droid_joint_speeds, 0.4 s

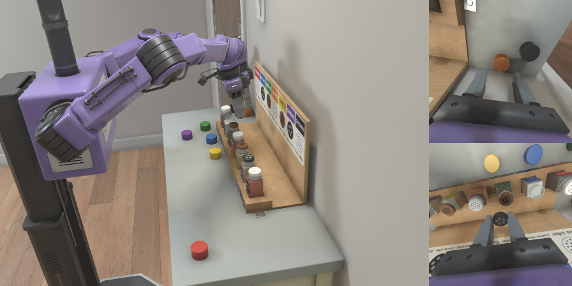R joints 124 4 61 79 -36 -84 87, 538 38 157, 19 0 -98, -1 100 0, 32. L joints 103 51 72 79 -59 -89 53, 622 338 74, 18 0 -98, -1 100 0, 54. Torso joints 763. Base. Camera 341 -1088 660, 9 88 -47, 99 -13 -7

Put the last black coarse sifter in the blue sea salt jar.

[-0.15, -0.52, 0.08, -0.48, 0.08, -0.10, 0.15, 1.00, -0.04, 0.01, -0.02, 0.02, -0.05, 0.08, -0.02, 0.43, 0.000, 0.000, 0.000, 0.000]
